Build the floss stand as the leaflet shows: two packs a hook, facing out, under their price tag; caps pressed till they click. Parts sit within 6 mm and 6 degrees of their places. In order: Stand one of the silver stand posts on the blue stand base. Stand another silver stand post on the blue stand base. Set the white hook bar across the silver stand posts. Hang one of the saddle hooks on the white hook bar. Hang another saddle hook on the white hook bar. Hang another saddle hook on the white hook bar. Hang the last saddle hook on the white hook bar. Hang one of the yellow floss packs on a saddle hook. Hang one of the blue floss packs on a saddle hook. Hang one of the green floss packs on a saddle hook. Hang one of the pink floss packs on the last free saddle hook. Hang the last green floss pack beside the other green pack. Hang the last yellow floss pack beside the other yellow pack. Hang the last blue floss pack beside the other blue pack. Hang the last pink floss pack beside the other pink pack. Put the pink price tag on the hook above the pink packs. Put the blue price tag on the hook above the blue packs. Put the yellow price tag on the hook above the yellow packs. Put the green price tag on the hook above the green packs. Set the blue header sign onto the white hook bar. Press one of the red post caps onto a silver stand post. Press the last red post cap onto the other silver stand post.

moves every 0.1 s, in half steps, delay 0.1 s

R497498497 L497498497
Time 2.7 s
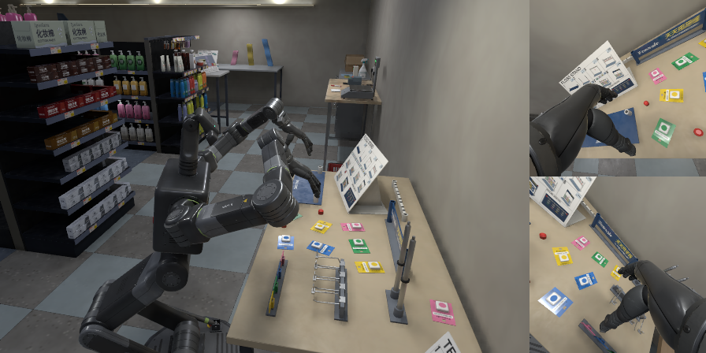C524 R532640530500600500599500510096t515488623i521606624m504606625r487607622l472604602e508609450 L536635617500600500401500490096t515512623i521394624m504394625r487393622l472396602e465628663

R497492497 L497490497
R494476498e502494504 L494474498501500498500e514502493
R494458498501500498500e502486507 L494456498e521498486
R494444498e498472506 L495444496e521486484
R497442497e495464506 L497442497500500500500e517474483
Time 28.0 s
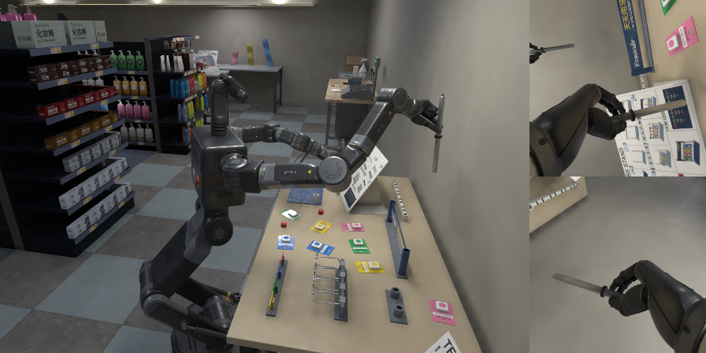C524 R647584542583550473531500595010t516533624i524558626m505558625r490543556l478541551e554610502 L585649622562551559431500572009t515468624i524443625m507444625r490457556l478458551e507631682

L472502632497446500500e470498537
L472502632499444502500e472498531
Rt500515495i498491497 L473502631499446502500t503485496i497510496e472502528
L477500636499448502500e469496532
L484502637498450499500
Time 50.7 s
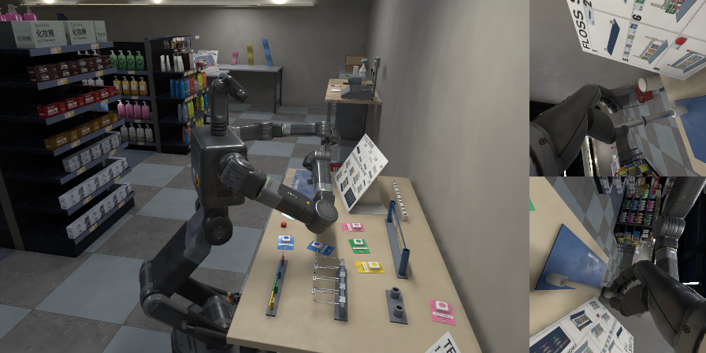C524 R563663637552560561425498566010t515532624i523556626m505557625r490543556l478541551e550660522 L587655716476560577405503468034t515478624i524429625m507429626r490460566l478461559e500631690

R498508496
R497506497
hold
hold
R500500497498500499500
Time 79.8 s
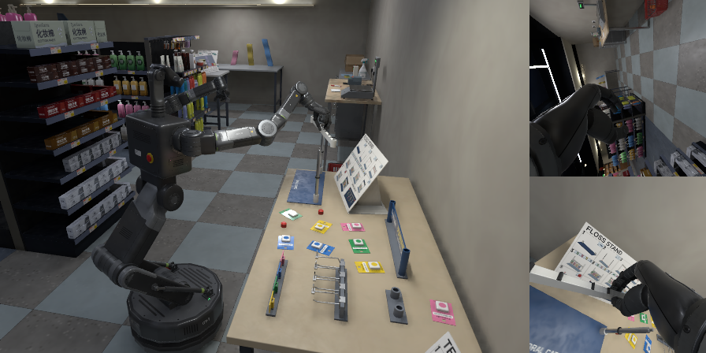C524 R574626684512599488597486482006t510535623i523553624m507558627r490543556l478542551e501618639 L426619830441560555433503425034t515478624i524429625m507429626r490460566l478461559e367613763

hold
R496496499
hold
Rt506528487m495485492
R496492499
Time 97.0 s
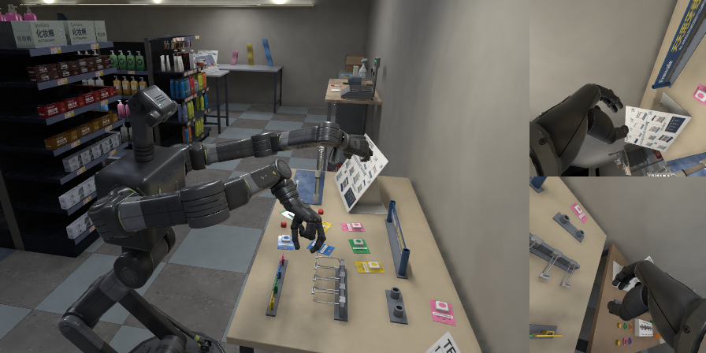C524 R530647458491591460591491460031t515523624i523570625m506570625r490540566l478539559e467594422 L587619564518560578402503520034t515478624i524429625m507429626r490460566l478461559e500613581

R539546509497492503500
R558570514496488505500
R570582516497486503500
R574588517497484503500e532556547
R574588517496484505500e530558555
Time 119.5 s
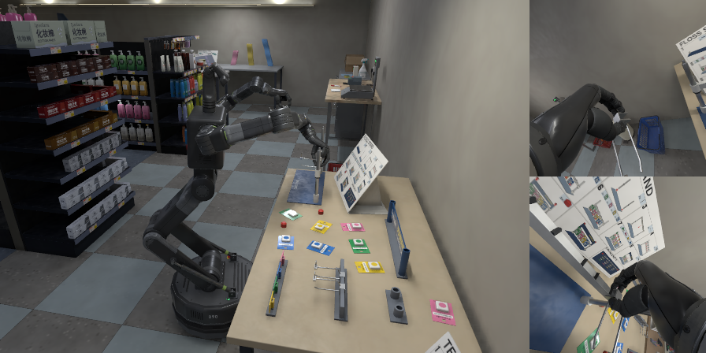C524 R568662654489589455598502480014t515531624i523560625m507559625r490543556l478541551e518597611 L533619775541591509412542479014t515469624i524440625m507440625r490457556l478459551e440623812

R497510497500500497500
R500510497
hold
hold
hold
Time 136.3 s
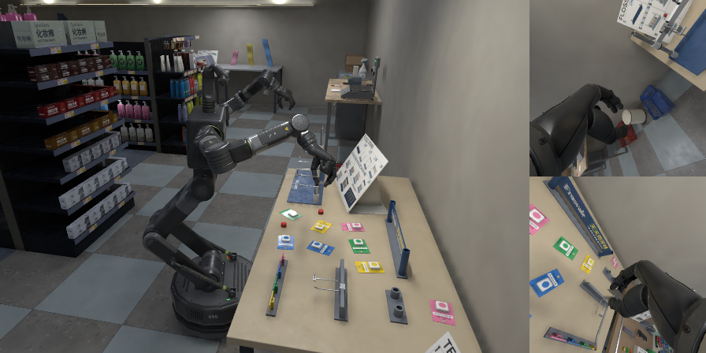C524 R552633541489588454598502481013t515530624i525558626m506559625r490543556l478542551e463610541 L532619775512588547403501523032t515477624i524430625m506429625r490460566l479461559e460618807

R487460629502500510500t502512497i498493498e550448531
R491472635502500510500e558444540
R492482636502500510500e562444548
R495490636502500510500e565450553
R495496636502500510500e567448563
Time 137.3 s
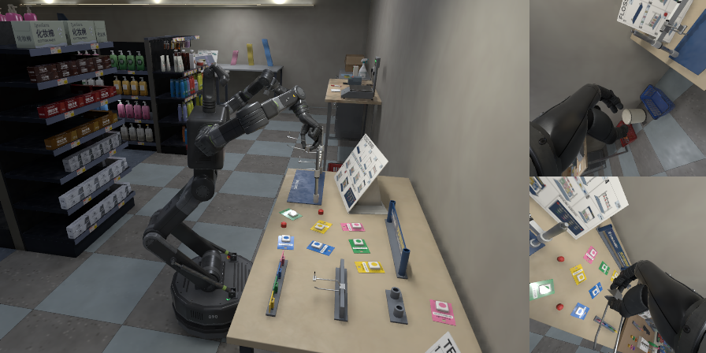C524 R547623608477587456597516481013t516530624i524559626m507559625r490543556l478542551e490581569 L533619775511588547403500523032t515477624i524430625m506429625r490460566l479461559e460618807

R509512631504500508500e548466612
R520524627502500507500e555490612
R531538621502500507500e558512612
R543548612502500507500e555526612
R553558603504500508500e552540610
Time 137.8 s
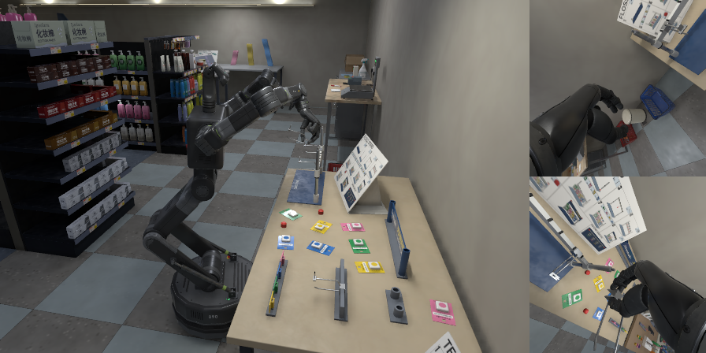C524 R550628642471586457595523481013t516530624i524559626m507559626r490543556l478542551e503575597 L533619775511588547403500523032t515477624i524430625m506429625r490460566l479461559e460618807

R563564593503500505500e548552609
R567570586502500504500e541562608
R569572580502500504500e537580610
R563564572e530592599
R549550553502498501500e521586582
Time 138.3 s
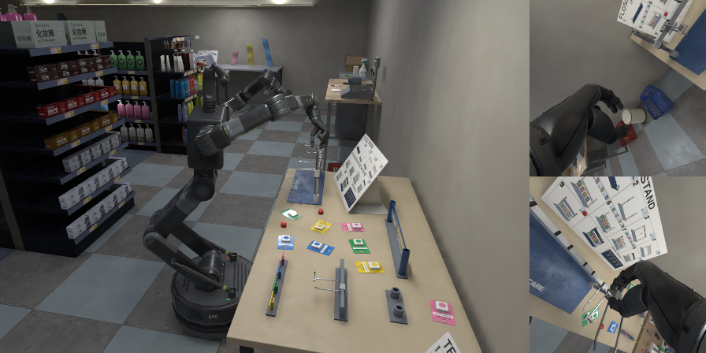C524 R566644667465584459594530481013t516530624i524559626m507559626r490543556l478542551e515589626 L533619775511588547403500523032t515477624i524430625m506429625r490460566l479461559e461618807

R532530531e510560554
R512512510e505530525
R503500497501500498500
hold
hold
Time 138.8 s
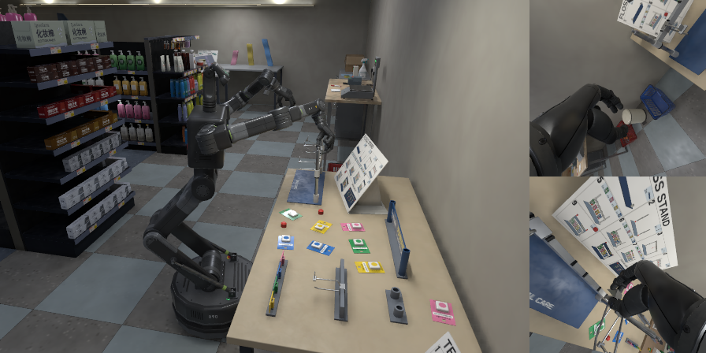C524 R573652675464584459593531482013t516530624i524559626m507559626r490543556l478542551e517602638 L533619775511588547403500523032t515477624i524430625m506429625r490460566l479461559e460617807

hold
hold
R500498497 L497496497
R499498494 L497496495
hold
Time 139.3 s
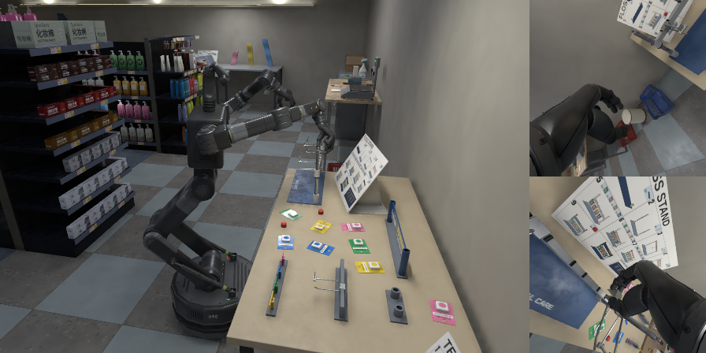C524 R574652675464584459593531482013t516530624i524559626m507559626r490543556l478542551e517602638 L533619775511588547403500523032t515477624i524430625m506429625r490460566l479461559e460617807

hold
hold
hold
R497502497
R498506496500500497500
R497510495e505512494
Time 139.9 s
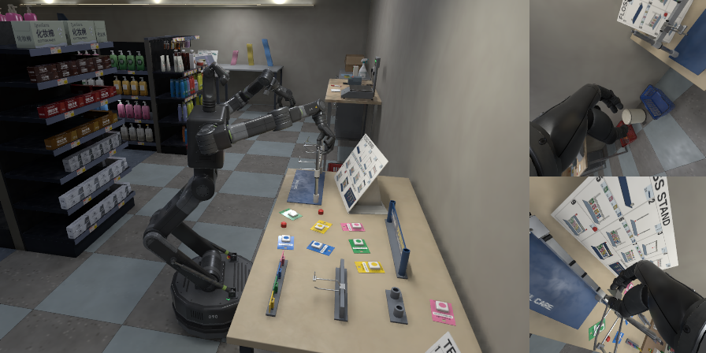C524 R574653675464584459593531482013t516530624i524559626m507559626r490543556l478542551e517602637 L533619775511588547403500523032t515477624i524430625m506429625r490460566l479461559e461617807

R497508495500500497500e506518489 L498496496
R497510495
R498508496
R497510497501500498500
R496510499
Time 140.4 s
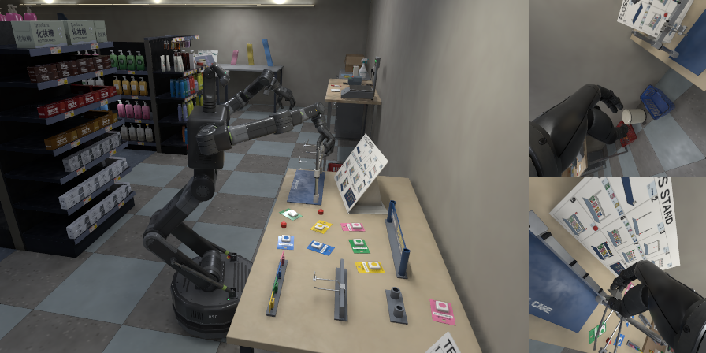C524 R574656674466585459594529482013t516530624i524559626m507559626r490543556l478542551e519605635 L533619775511588547403500523032t515477624i524430625m506429625r490460566l479461559e461618807

R496510499
R494508498
R491508498500500497500
R490506500499500489500
R490504500496500479500
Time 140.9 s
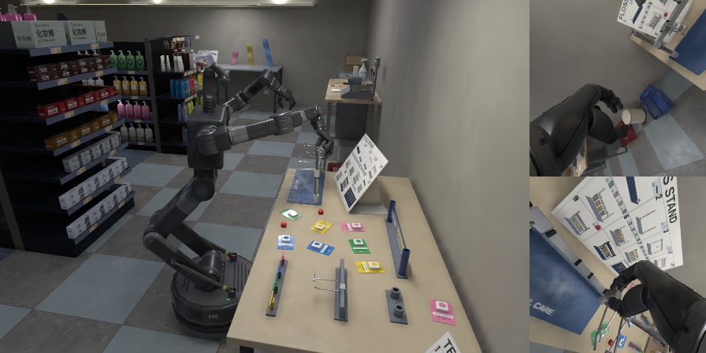C524 R573659674467585459594527482013t516530624i524559626m507559626r490543556l478542551e519606634 L533619775511588547403500523032t515477624i524430625m506429625r490460566l479461559e461618807

R488504498494500472500
R488506498493500471500
R490508500493500474500
R493510499496500479500
R494510501498500483500
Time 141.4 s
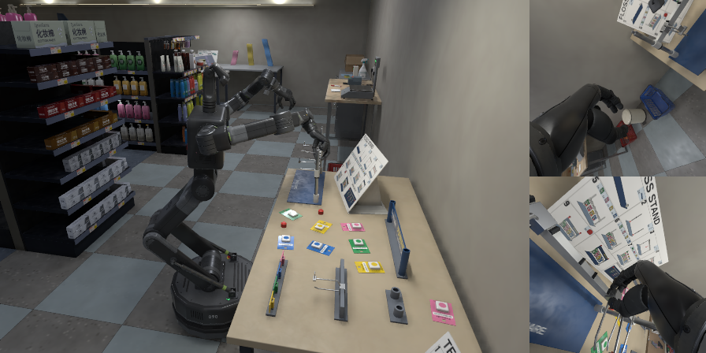C524 R571661675488588455598504481013t516530624i524559626m507559626r490543556l478542551e519605630 L533619775511588547403500523032t515477624i524430625m506429625r490460566l479461559e461618807

R497510497498500490500
R497510497498500496500
R497510497
R498508499
hold
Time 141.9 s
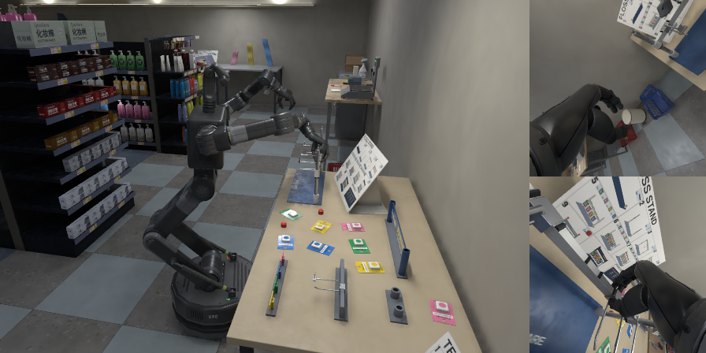C524 R571664675493588454598498481013t516530624i524559626m507559626r490543556l478542551e520606629 L533619775511588547403500523032t515477624i524430625m506429625r490460566l479461559e461618807

hold
hold
R497500497t501506498i499496498m500498499
Rt501500500i500499500m500499500
Rt500499500i500501500m500501500
Rt500499500i500502500m500502500
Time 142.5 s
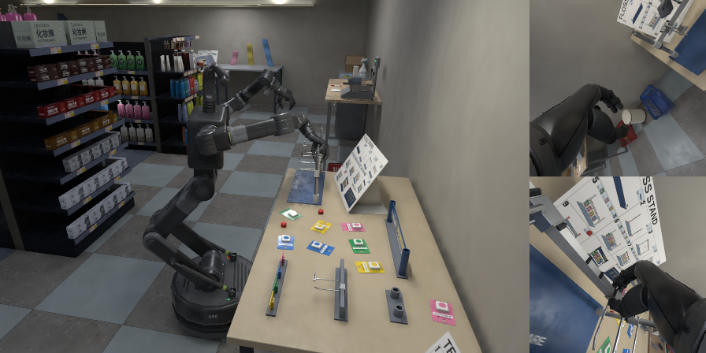C524 R571665675493588454598498481015t516529624i524559626m507559626r490543556l478542551e520606629 L533619775511588547403500523032t515477624i524430625m506429625r490460566l479461559e461618807

Rt500498500i500503500m500503500
Rt500497500i500503500m500503500
Rt500491500i500511500m500510500r500498503l500499503
Rt500491500i500509500r500499503
Rt500491500r500498506l501498506
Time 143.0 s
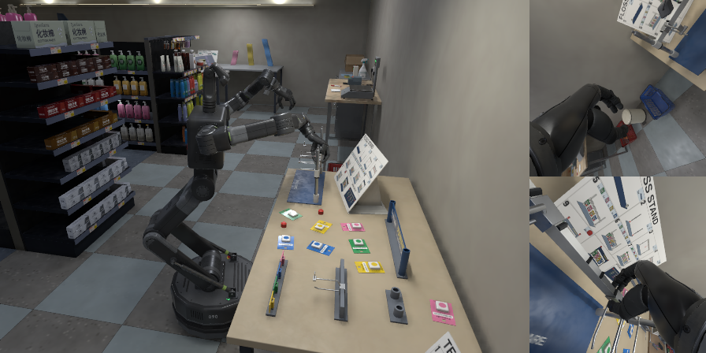C524 R571665675493588454598498481028t515523624i524567626m507567626r490542557l478541552e520606629 L533619775511588547403500523032t515477624i524430625m506429625r490460566l479461559e461618807

Rt500498500r500499503l500499504
R499486504t500502500i500500499l500500503e499502507
R500464516t500505500m499500500r500498503l500500502e500510516
R505440522e498508519
R512420523498496499500r500499503e493490525
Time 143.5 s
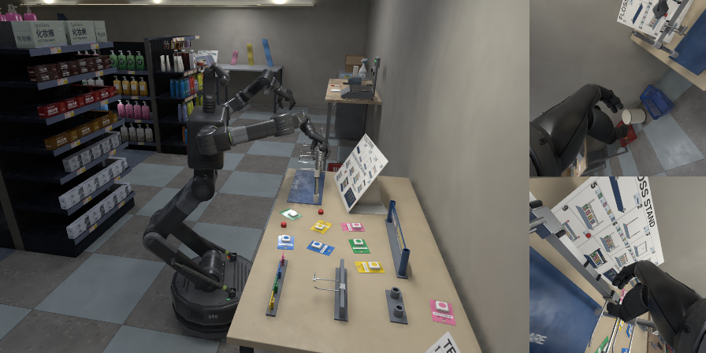C524 R572660677493588454598498481034t515521624i524570625m506571626r490540563l478540557e520607630 L533619775511588547403500523032t515477624i524430625m506429625r490460566l479461559e461618807

R523430493498492499500r500500502l501500501e496480499
R540456445501486498500e503484448
R553486401501482498500r500501501e506492404
R554498384500480500500r500501501l500499501e504498394
R554496387500480500500e497500402
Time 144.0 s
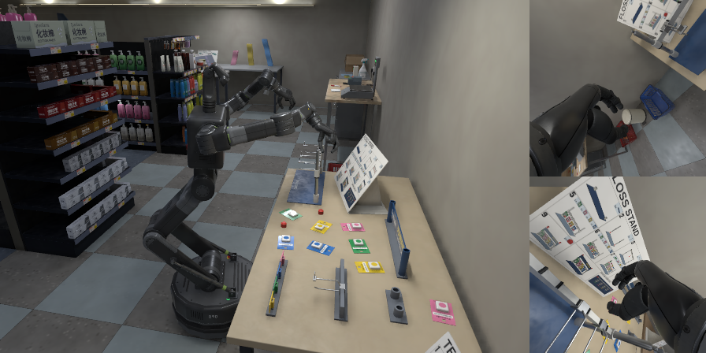C524 R581649666499588453600497492033t515523624i524570625m506571626r490540565l479540559e520604623 L533619775511588547403500523032t515477624i524430625m506429625r490460566l479461559e461618807

R553498391501480498500e492502406
R553498391501480498500
R552496392500480497500
R551498390500480500500
R550500391500480500500
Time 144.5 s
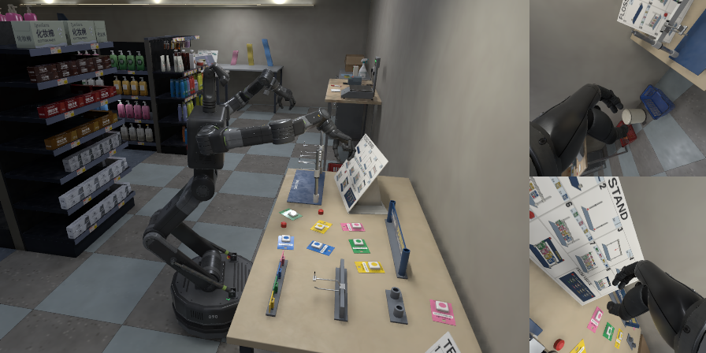C524 R596649639507588453600497509033t515523624i524570625m506571626r490540566l478539560e518605599 L533619775511588547403500523032t515477624i524430625m506429625r490460566l479461559e461618807

R544500405501484498500e482510444
R534498430500488497500e487502466
R520496457500492497500e494500482
R507496482e496506489
Re500504497
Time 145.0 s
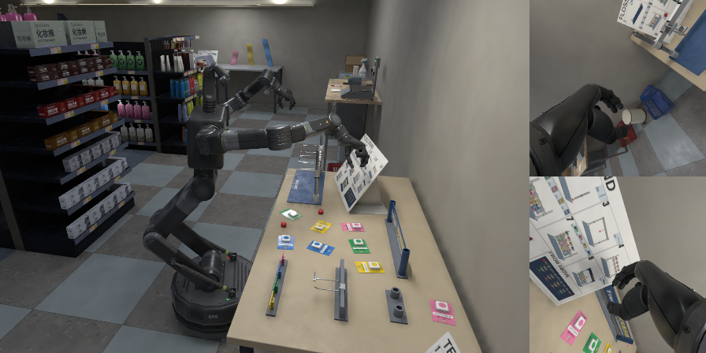C524 R605649621513588455598496521033t515523624i524570625m506571626r490540566l478539560e514607587 L533619775511588547403500523032t515477624i524430625m506429625r490460566l479461559e461617807

L498498499
hold
R497498497
hold
R497498497
R497498497
hold
R497498497
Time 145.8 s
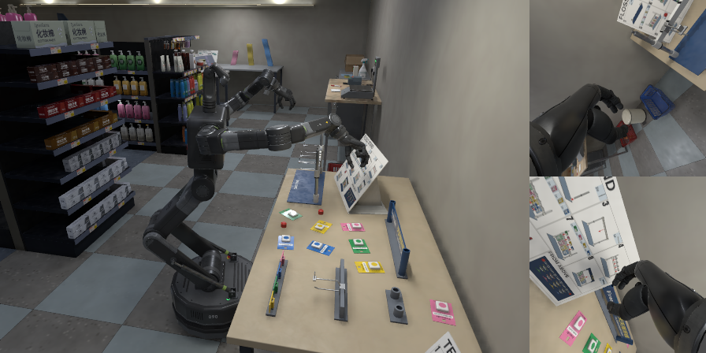C524 R605649621513588455598496521033t515523624i524570625m506571626r490540566l478539560e514608586 L533619775511588547403500523032t515477624i524430625m506429625r490460566l479461559e461618807

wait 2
B500500499
B502496492
B505488479
B508479464
B511472450
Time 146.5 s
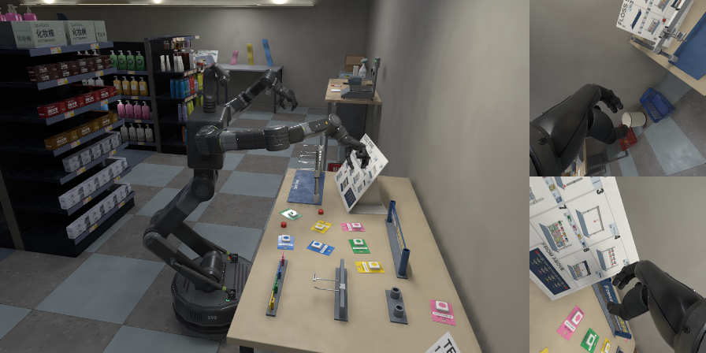C524 R604648612512588454598496517033t515523624i524570625m506571626r490540566l478539560e513608582 L538620769513588546404501527032t515477624i524430625m506429625r490460566l479461559e465618804

B513466439
R498500496502500501500 B514461431
B515458426
B515458426
B515460428
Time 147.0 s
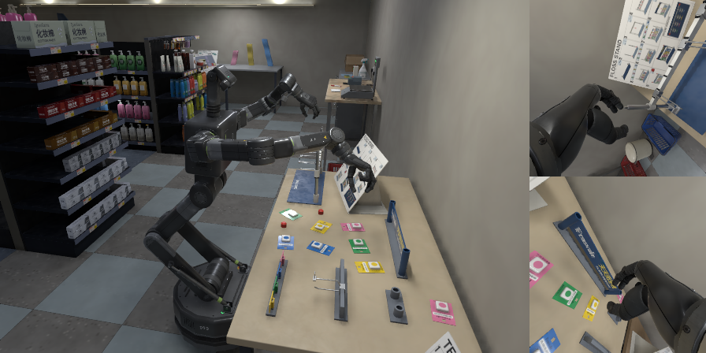C524 R591650552500588453600497493033t515523624i524570625m506571626r490540566l478539560e497608548 L565619720523588542413500549032t515477624i524430625m506429625r490460566l479461559e501618775

B514463434
B512468444
B509475455
B506483469
B503491484
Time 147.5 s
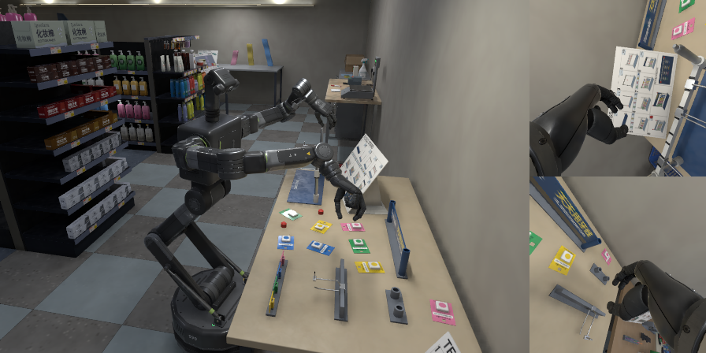C524 R568650503490589455596497472033t515523624i524570625m506571626r490540566l478539560e474607518 L578619673532587537425500566032t515477624i524430625m506429625r490460566l479461559e528618739

hold
hold
hold
hold
hold
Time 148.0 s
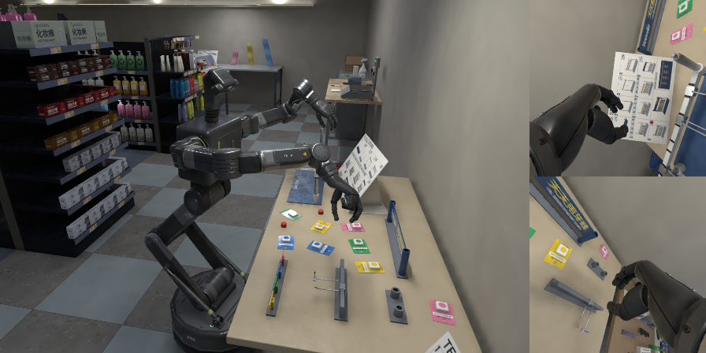C524 R566649502489588454596496471033t515523624i524570625m506571626r490540566l478539560e470607515 L578619672532588535426500567032t515477624i524430625m506429625r490460566l479461559e531618734

hold
hold
hold
R495526483500498500500
R494558464500494500500
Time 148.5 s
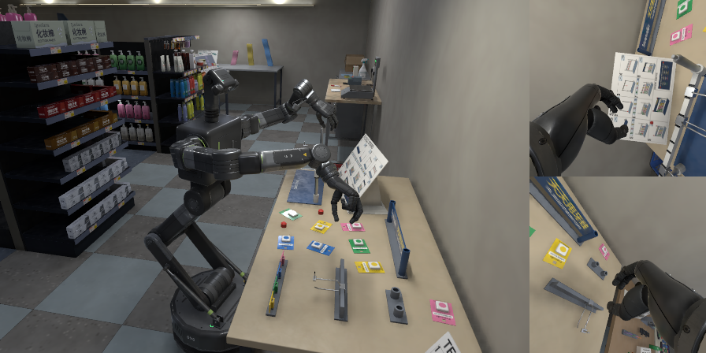C524 R566649501489588454596496471033t515523624i524570625m506571626r490540566l478539560e471608515 L578619671532588536426500567032t515477624i524430625m506429625r490460566l479461559e531618734

R492588444500492500500
R492600437501492498500
R490608433500492497500e484552485
R492602437500490497500
R492580450498492499500
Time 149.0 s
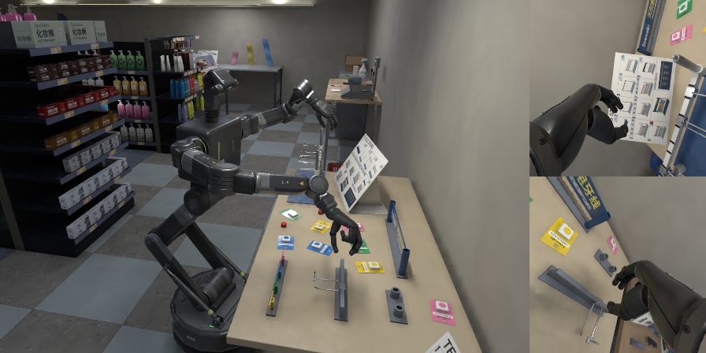C524 R565673486493588454597496477033t515523624i524570625m506571626r490540566l478539560e467619511 L578619671532588536426500567032t515477624i524430625m506429625r490460566l479461559e531618734

R495556465498494499500
R497526482
hold
R497498500
hold
hold
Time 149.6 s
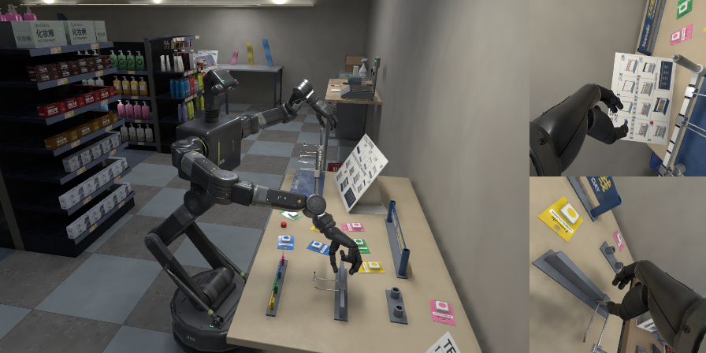C524 R565684480495588453598496481033t515523624i524570625m506571626r490540566l478539560e466626510 L578619671532588536426500567032t515477624i524430625m506429625r490460566l479461559e531618734

hold
hold
R500498500
hold
R499498502
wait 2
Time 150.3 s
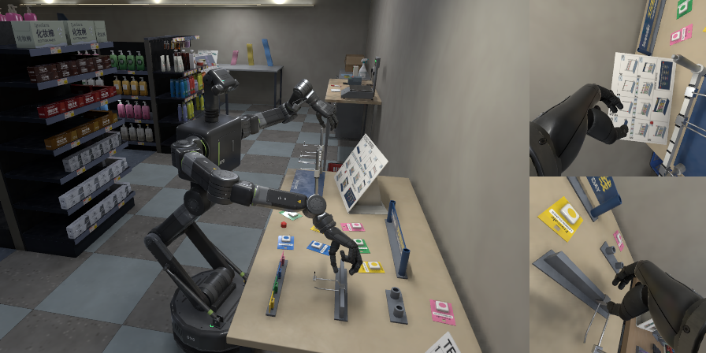C524 R565684480495588453598496481033t515523624i524570625m506571626r490540566l478539560e467626510 L578619671532588536426500567032t515477624i524430625m506429625r490460566l479461559e531618734

hold
R496514489
R494532479
R493540477503502500500
R495536481
R497532482500500500500
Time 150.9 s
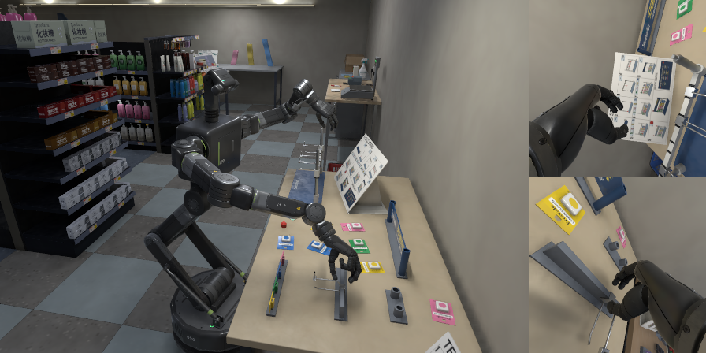C524 R564690477494589454598496480033t515523624i524570625m506571626r490540566l478539560e467629511 L578619671532588536426500567032t515477624i524430625m506429625r490460566l479461559e531618734

R495530483
R496516489
hold
hold
Rt500503500i500498500m500497500
Rt500505500i500496500m500494500
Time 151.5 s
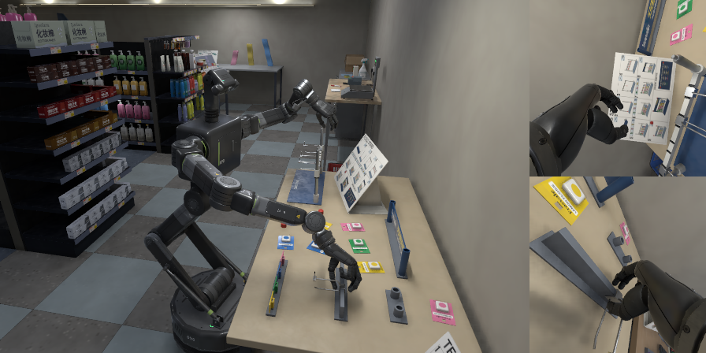C524 R564695474494588454598496480033t515523624i524570625m506571626r490540566l478539560e468632512 L578619671532588536426500567032t515477624i524430625m506429625r490460566l479461559e531618734

hold
Rt500505500i500496500m500494500
Rt500504500i500496500m500494500
Rt500504500i500496500m500494500
Rt500504500i500496500m500494499
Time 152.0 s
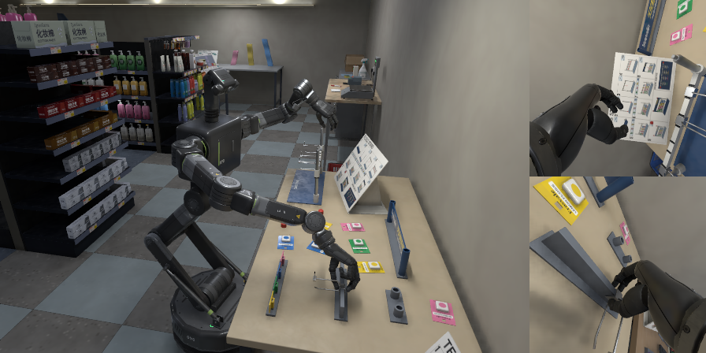C524 R564695474494588454598496480020t515529624i524565625m506563626r490540566l478539560e468632512 L578619671532588536426500567032t515477624i524430625m506429625r490460566l479461559e531618734

Rt500499500i500496500m500499499
Ri500496500
Ri500495500
Rt500504500i499500500m500498500
Rt500508498i499498499m500497499r500500499l501500499
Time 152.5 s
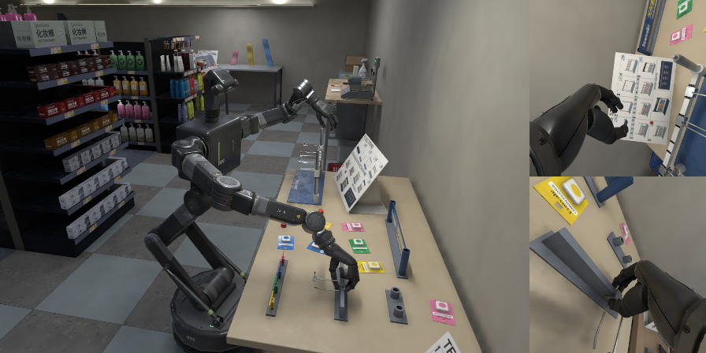C524 R564695474494588454598496480017t515529625i524560626m506561625r490540566l478539560e468632512 L578619671532588536426500567032t515477624i524430625m506429625r490460566l479461559e531618734

Rt501512497i499496498m500495498r500500497l501500497
Rt501513496i499494498m500494497
Rm500493497r500500497
Rr500500497l501501497
hold
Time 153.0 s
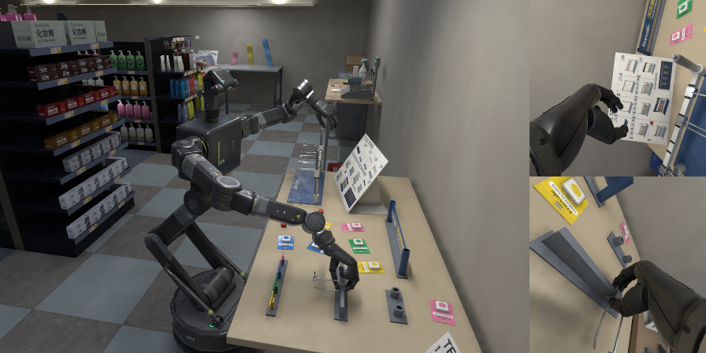C524 R564695474494588454598496480013t515531624i524560625m507560625r490540562l479539556e468632512 L578619671532588536426500567032t515477624i524430625m506429625r490460566l479461559e531618734

Rr500500497
Rr500500497l500500498
hold
R497488500t500511497r500501497l500500498
R497470500e498480496
R498450499
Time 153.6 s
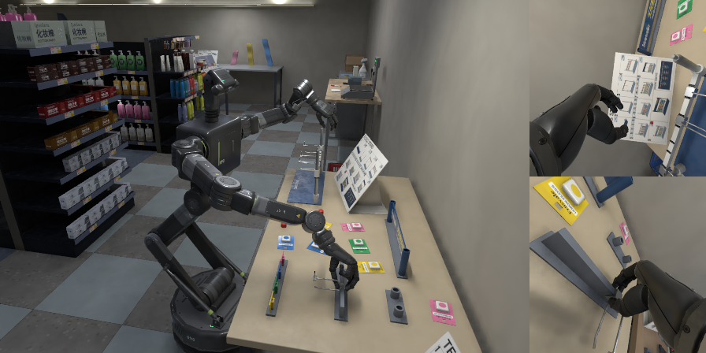C524 R564694474494588454598496480013t515531624i523560625m507560625r491540558l479540552e468632512 L578619671532588536426500567032t515477624i524430625m506429625r490460566l479461559e531618734

R497440500r499501499l500501499
R497426503
R498404512502504501500
R499386523502506504500r500502499l500501499
R498382534503508505500e509438508
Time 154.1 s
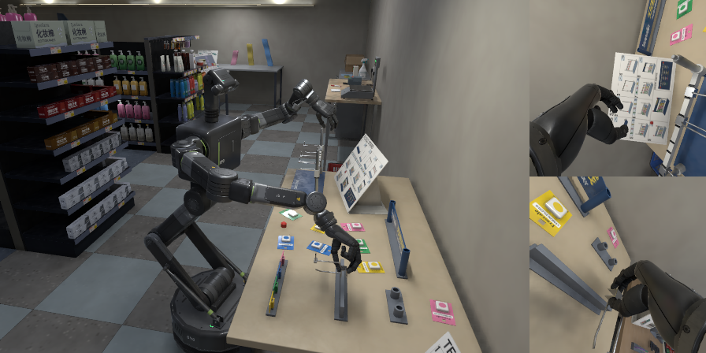C524 R564675475493589454598497479013t515531624i523560625m507559625r490542556l478541551e466624510 L578619671532588536426500567032t515477624i524430625m506429625r490460566l479461559e531618734

R496384540504510508500e511436514
R497386542504512508500e516440521
R496402536502510507500e521450522
R498422527502508504500
R497450516
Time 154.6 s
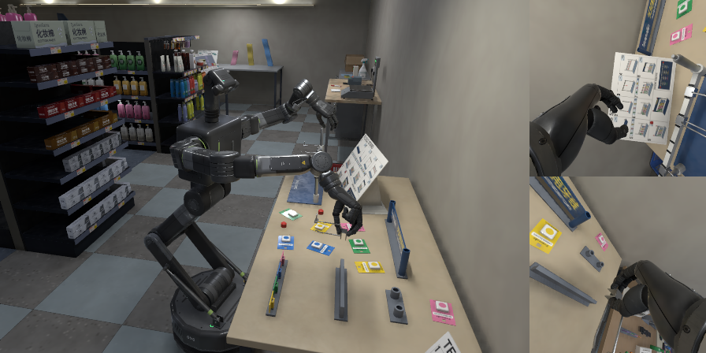C524 R563648485485589457596503471013t515531624i523560625m507559625r490543556l478542551e469609513 L578619671532588536426500567032t515477624i524430625m506429625r490460566l479461559e531618734

R496480507502502501500
hold
hold
hold
hold
B498505504
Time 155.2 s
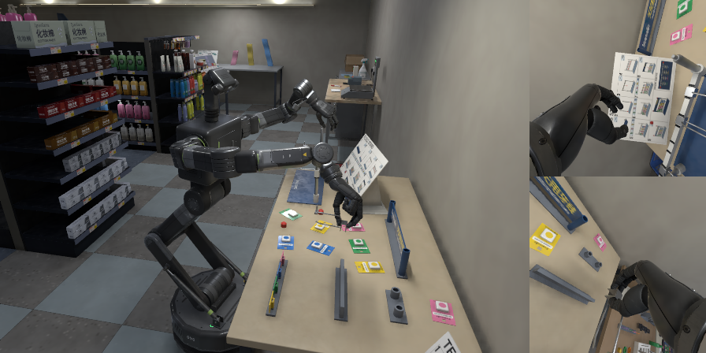C524 R563644486483589458595503469013t515531624i523560625m507559625r490543556l478542551e470606515 L578619671532588536426500567032t515477624i524430625m506429625r490460566l479461559e531618734

B495513510
B491522518
B487530525
Ri500496499 B484538532
R498494506 B480546538
